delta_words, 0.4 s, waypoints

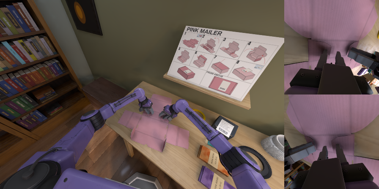R 162 676 426, -44 88 18, 82 48 -31, 29. L 69 676 462, 44 88 -16, 82 -47 -32, 29. Base. Camera 707, 0 71 70, 100 0 0

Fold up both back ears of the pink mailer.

R right 27 up 38 near 10 tipnear 3 tipright 5 open 11 L left 28 up 39 away 11 tipaway 2 tipleft 5 open 11 B500500500
